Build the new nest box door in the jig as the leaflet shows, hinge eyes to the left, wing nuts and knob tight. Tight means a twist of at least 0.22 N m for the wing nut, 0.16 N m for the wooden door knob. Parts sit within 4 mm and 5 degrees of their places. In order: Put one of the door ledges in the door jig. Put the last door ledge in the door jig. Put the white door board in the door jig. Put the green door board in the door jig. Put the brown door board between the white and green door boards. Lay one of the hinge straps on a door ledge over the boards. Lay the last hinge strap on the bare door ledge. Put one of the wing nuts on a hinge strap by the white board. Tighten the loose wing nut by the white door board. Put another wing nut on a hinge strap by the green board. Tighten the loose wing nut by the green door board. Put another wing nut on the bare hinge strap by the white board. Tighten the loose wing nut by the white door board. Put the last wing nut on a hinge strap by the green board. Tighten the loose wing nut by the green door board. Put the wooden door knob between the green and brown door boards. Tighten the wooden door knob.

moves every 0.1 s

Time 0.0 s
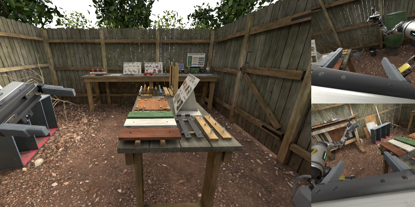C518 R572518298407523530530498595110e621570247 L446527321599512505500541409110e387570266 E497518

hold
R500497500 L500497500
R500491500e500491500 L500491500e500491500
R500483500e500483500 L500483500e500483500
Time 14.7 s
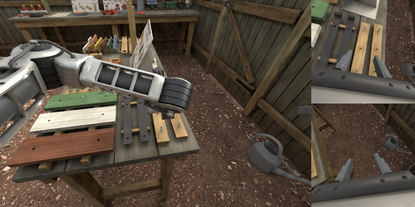C542 R606565314507576565599500489060e627523211 L503586340491577563599500514060e439534317 E512542

L493526525
L493528527
L494528524500500499500
L496527518
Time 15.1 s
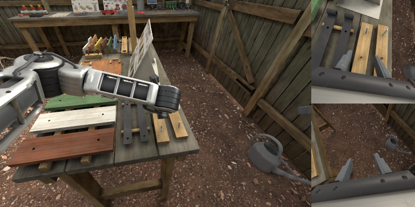C542 R606565314507576565599500489060e627523211 L501599350491577563599500514060e436539317 E512542

L497524510
L499519504
L500512501
L501505500
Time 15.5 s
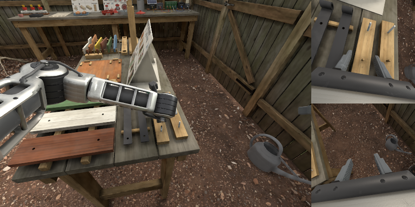C542 R606565314507576565599500489060e627523211 L500606352491577563599500514060e436544316 E512542

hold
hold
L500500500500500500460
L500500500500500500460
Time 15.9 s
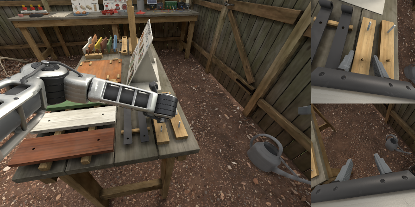C542 R606565314507576565599500489060e627523211 L500606352491577563599500514044e436544316 E512542

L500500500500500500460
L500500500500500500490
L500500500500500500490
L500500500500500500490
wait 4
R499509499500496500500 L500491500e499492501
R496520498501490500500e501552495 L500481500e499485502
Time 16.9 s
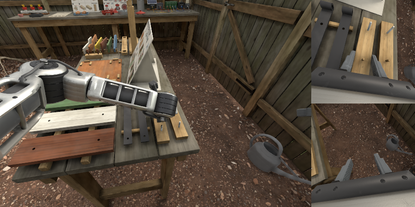C542 R605568314505575565600500493060e628526210 L501603352491577563599499514045e436543316 E512542

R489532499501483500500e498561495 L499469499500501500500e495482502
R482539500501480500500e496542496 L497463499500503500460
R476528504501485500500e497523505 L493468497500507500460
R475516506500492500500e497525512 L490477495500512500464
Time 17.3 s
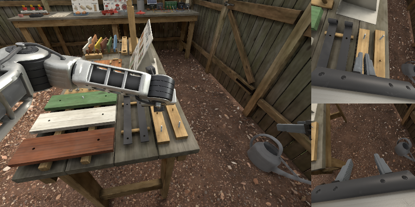C542 R597581314489575566599500516060e626545210 L498590351496577564600499506000e431535316 E512542

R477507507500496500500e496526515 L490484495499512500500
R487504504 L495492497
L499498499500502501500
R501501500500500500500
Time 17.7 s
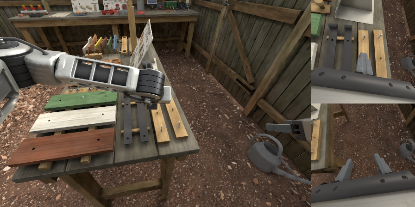C542 R593582316488575565598500518060e625552214 L496587350502577564600500497000e424532315 E512542

hold
R500500500 L500500500500500500540
L500500500500500500540
L500500500500500500540
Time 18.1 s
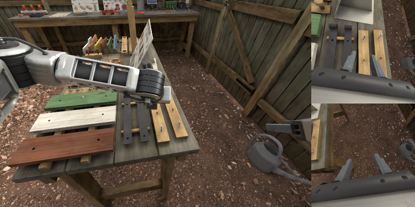C542 R593582316488575565598500518060e625552213 L497587350502577564600500497050e425532315 E512542

L500500500500500500521
hold
hold
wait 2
L501507501500497500500
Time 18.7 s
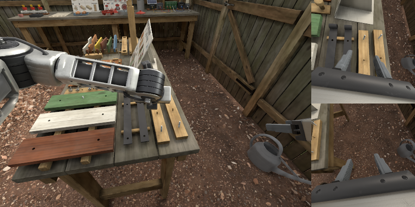C542 R593582316488575565598500518060e625552213 L497587350501577564600500498060e425532315 E512542

L503515503500494500500
L506525505500491500500
L507530506500488500500
L506532505500490500500
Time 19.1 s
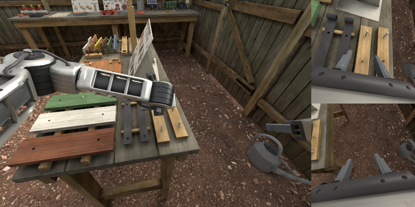C542 R593582316488575565598500518060e625552213 L499598352492577563599500512060e432538316 E512542

L504529503500493500500
L502523501
L501516500
L500508501
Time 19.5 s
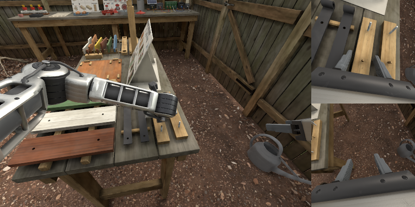C542 R593582316488575565598500518060e625552213 L500607353489577563599500517060e436544316 E512542

hold
hold
L500499499500500500460
L500499500500500500460
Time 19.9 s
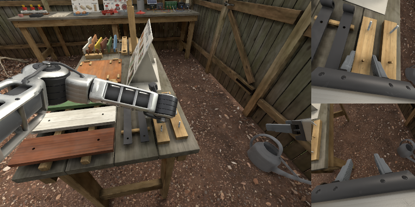C542 R593582316488575565598500518060e625552213 L500607353489577563599500517044e436544316 E512542

L500500500500500500460
L500500500500500500490
L500500500500500500490
L500500500500500500490
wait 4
R491500503 L500491500
R481501506 L500480500e498486502
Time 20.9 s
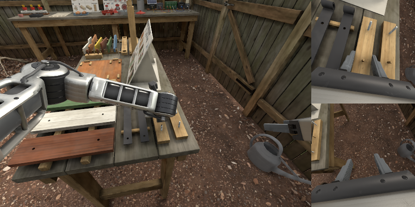C542 R590582317488575565598500518060e625553215 L500604353489577562599500516044e436544316 E512542

R468501511 L499468500500501500500
R458501514499500500500 L496462498500504500500
R451501517499501500500 L489460494500513500500
R449501518 L481463489500523500500
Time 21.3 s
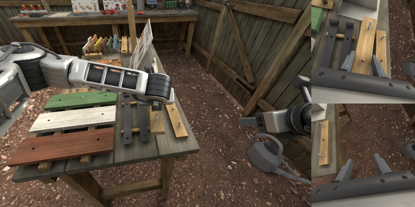C542 R572583323488575565598500518060e618567230 L496588351498577563600500503044e429534316 E512542

R448501518 L474470485500531500500
R448501518499500499500 L471476483500536500500e429485467
R447501517 L470478481500537500500e428487457
R448501517499500500500 L469478479500537500500e437490450
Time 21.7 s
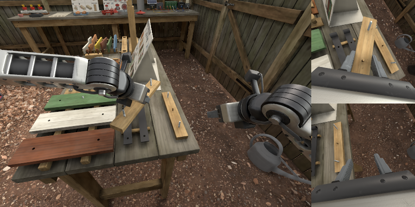C542 R549583331489576564598500518060e605577252 L484578343530577556588500452044e401528303 E512542

R452502516 L471480480500535500500
R455502515499501500500 L473481482499533500500
R457501514e471497530 L474481482499531500500
R458501514e476490529 L474482482500530499500
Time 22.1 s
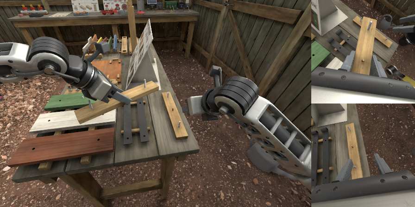C542 R530584337490577563599500517060e590578267 L472570335552578535556500417044e382527282 E512542

R464501513e482485526 L477484485500527499500
R473501509e487487519 L482487488500521499500
R483501505 L489492492500513500500
R492500502 L495496497500506500500
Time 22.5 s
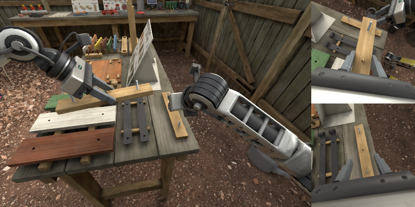C542 R519584341490577563599500517060e583573275 L466565330560577521532501405044e377529273 E512542

hold
hold
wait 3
L500501501
hold
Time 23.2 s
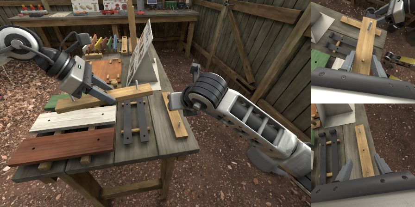C542 R519584341489577563599500517060e583573275 L466565330561577520531500405044e377529273 E512542

hold
hold
R499505505
R498511511499500500500
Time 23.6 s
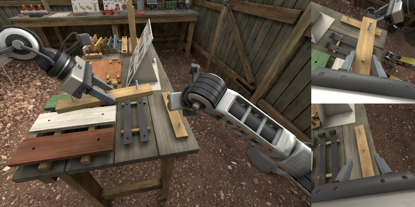C542 R519586342489577563599500517060e582573275 L466565330561577520531500405044e377529273 E512542

R497518519
R496522524
R496526527
R496527527
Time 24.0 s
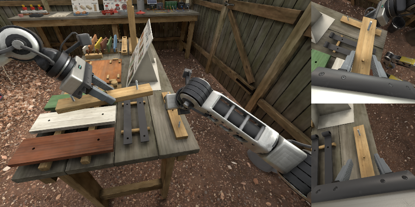C542 R518595353489578562599500517060e579574276 L466565330561577520531500405044e377529273 E512542

R497527522
R497525514
R499521506
R499515502
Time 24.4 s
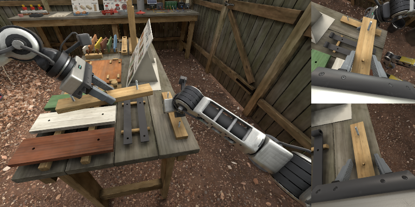C542 R517605358489578562599500517060e575576276 L466565330561577520531500405044e377529273 E512542

R500508500
hold
hold
R500500500500500500460
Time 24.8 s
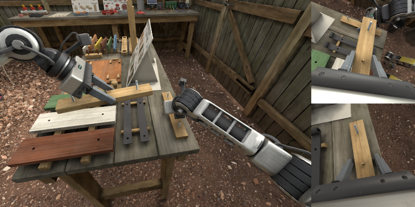C542 R517607358489577562599500517060e575577276 L466565330561577520531500405044e377529273 E512542

R500500500500500500460
R500500500500500500460
R500500500500500500490
R500500500500500500490
R500500500500500500490
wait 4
R500491500
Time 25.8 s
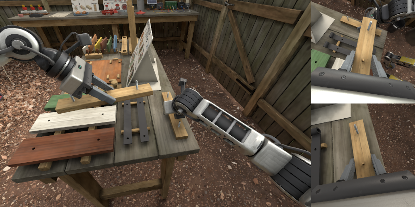C542 R517607358489578562599500517044e575577276 L466565330561577520531500405044e377529273 E512542

R500482500
R501470500
R503464498500499500500
R511463491500496500500
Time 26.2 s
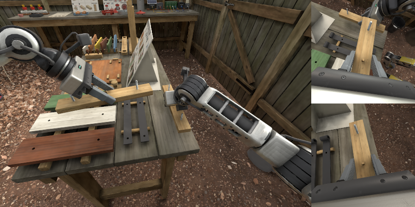C542 R518594357489578562598500518044e576573278 L466565330561577520531500405044e377529273 E512542

R519467482500493500500
R528473475500490500500
R533480470500488500500
R536484467500487500500
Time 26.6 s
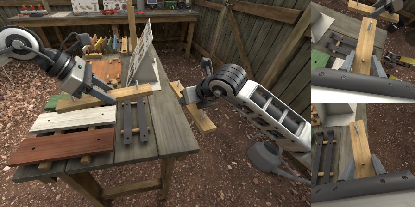C542 R530583346479577560594500533044e591569273 L466565330561577520531500405044e377529273 E512542

R537485466499487500500
R537484466499487500500
R536484466500486500500
R536484467500486500500
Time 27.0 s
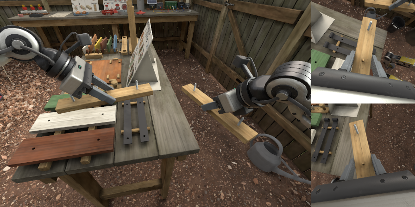C542 R546576331468577555586500551044e608565258 L466565330561577520531500405044e377529273 E512542

R537485467499487501500
R537484466499487501500
R536484466500487500500
R535485468500488500500
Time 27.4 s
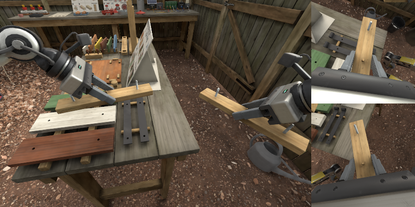C542 R561569317458577547575500566044e621557239 L466565330561577520531500405044e377529273 E512542

R532486471500489500500
R524489478500491500500
R516493486500494500500
R508497494
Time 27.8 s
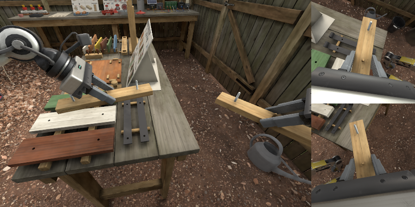C542 R570565309453577542567500574044e626548226 L466565330561577520531500405044e377529273 E512542

R503499498
hold
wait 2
B497500505
B492500515
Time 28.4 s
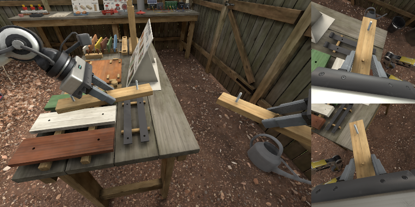C542 R570565309453577542567500574044e626548225 L466565330561577520531500405044e377528273 E512542

L499499499 B486500526
L498499499 B481499537
R499499500 B475499546
B471499555
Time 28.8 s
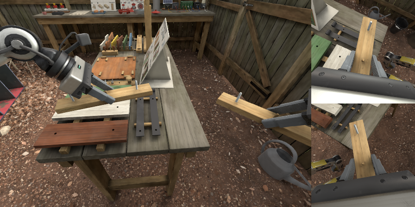C542 R570565309453577542567500574044e626548225 L465565330561577520531500405044e377529273 E512542

B467498562
R500500500500499500500 L499500499 B464497568
R500500500 B461497573
B459497577
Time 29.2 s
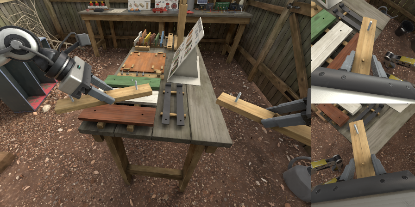C542 R570565309452577542566500575044e626548226 L465565330561577520531500405044e377529273 E512542

B458497580
B458497580
B458497579
B459497577
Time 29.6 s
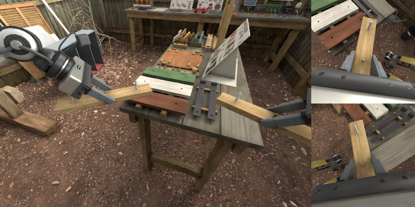C542 R570565309452578542566500575044e626548226 L465565330561577520531500405044e377529273 E512542

B462497573
B465498567
B468498561
B472499553
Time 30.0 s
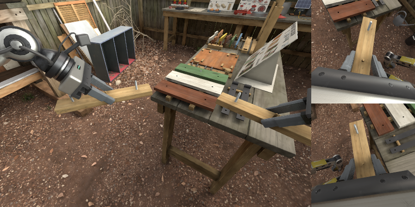C542 R570565309452578542566500575044e626548226 L465565330561577520531500405044e377529273 E512542

B477499544
R501500500 L501500501 B482500534
B487500524
B493500514
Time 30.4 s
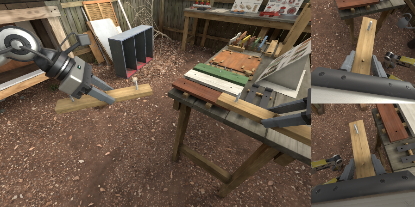C542 R570565309452577542566500575044e626548226 L465565330561577520531500405044e377529273 E512542

R501500499500501500500 L501500501 B499500506
B506500507
B513500515
B520500525
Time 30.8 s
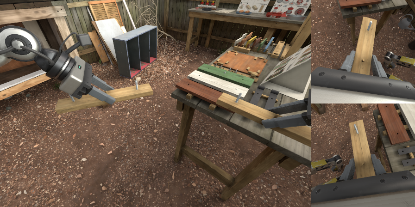C542 R570565309453577542567500574044e627548225 L465565331561577520531500405044e377529273 E512542

R500500502 L499500500 B527501534
B533502542
R499500501 B539502550
B545502556
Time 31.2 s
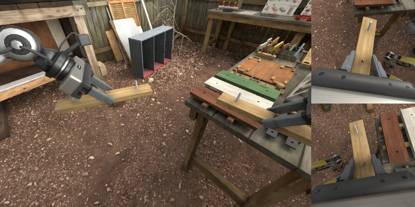C542 R570565309453577542567500574044e626548225 L465565330561577520531500405044e377529273 E512542

R499499500500499500500 B550502563
B555503568
L499500500 B559504573
R500500501 B562505577
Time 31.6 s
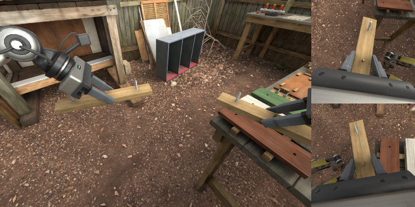C542 R570565309452577542566500575044e626548226 L465565330561577520531500405044e377529273 E512542

B563505580
B565505582
B566505583
B566505583
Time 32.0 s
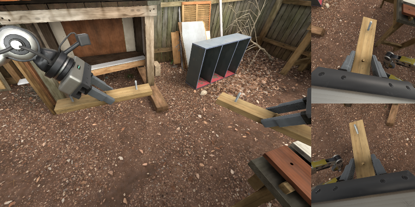C542 R570565309452578542566500575044e626548226 L465565330561577520531500405044e377529273 E512542

B565505581
B564505579
B561504577
B558504573
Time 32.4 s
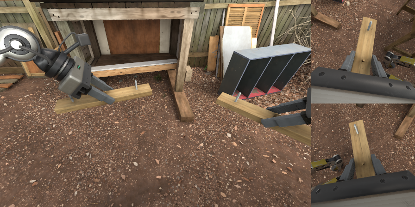C542 R570565309452578541566501575044e626548226 L465565330561577520531500405044e377529273 E512542

B554504568
B550503563
B545502557
B540501550
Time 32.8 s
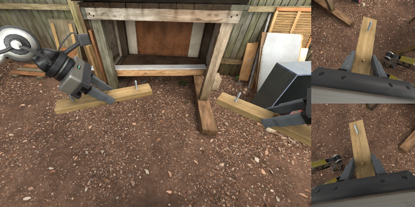C542 R570565309452578541566500575044e626548226 L465565330561577520531500405044e377529273 E512542

B534501542
R500499499 B527501533
R501499498 B520501525
L501499500 B513500516
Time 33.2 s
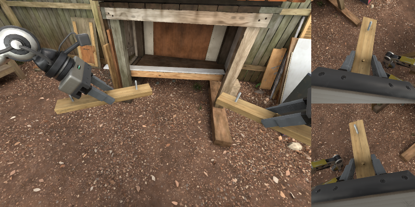C542 R570565309453578542566500575044e626548225 L465565330561577520531500405044e377529273 E512542

R501499499501501500500 B506500508
B502500500
R500499499 B502500495
B505500490
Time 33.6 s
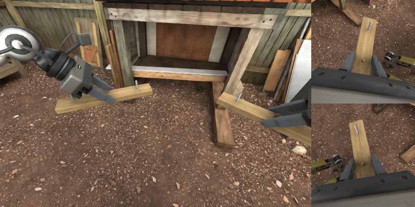C542 R570565309453577543567500574044e627547225 L466565330561577520531500405044e377529273 E512542

B509500486
R500500500 B512500482
B515499479
L501500500 B517499475
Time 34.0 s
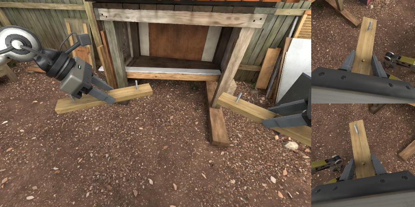C542 R570565309453577543567500574044e627547225 L466565330561577520531500405044e377529273 E512542

B519500470
B521500465
B524499462
R501500500 B527499458
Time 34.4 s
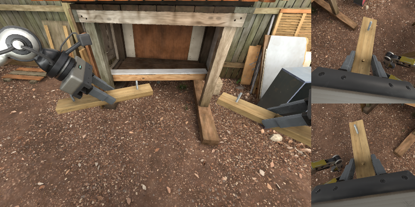C542 R570565309453577543567500574044e627547225 L466565330561577520531500405044e377529274 E512542

B529499455
R500500500499500500500 B531499451
B533498447
R501500500 L501499500 B535498444
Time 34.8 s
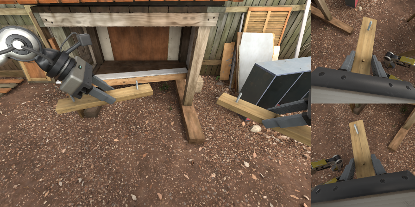C542 R571565309453578542567500574044e627548225 L466565330561577520531500405044e377529273 E512542

B537498441
B539498438
B541497435
B543497432
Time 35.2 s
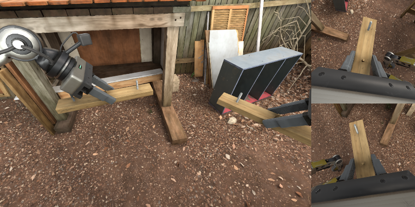C542 R571565308453578542567500574044e627547225 L466565330561577520531500405044e377528274 E512542

B544497429
B546497426
B547497424
B549497422
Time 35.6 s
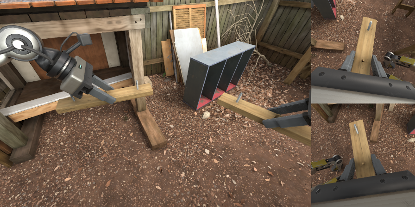C542 R571565308453578542567500574044e627547225 L466565330561577520531500405044e377528274 E512542

B550496421
B551496419
R501500499 L501500500 B552496417
B553496415
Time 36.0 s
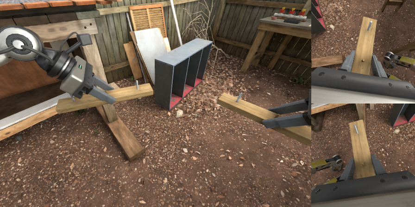C542 R571565308453578542567500574044e627547224 L466565330561577520531500405044e377528274 E512542

B553496414
B554495414
B555495413
B555496412
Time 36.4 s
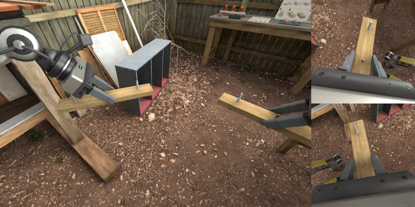C542 R571565308453578542567500574044e627547224 L466565330561577520531500405044e377528274 E512542

B555496412
B555496412
B555495411
B555495411
